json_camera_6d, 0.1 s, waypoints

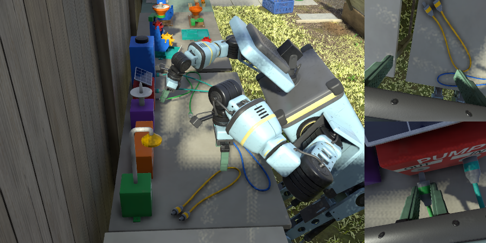R -93 -111 1933, -43 77 47, -4 -54 84, 19. L 119 100 1229, 0 84 54, -4 -54 84, 110. Base. Camera 1802, 0 -84 -54
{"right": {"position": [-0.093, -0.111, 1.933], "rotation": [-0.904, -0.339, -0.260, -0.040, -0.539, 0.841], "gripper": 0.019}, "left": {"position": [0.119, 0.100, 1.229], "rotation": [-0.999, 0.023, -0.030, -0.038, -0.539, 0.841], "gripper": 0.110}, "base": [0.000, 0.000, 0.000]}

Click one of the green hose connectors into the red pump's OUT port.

{"right": {"position": [-0.112, -0.110, 1.932], "rotation": [-0.903, -0.338, -0.265, -0.045, -0.539, 0.841], "gripper": 0.000}, "left": {"position": [0.119, 0.100, 1.230], "rotation": [-0.999, 0.023, -0.030, -0.038, -0.539, 0.841], "gripper": 0.110}, "base": [0.000, 0.000, -0.001]}
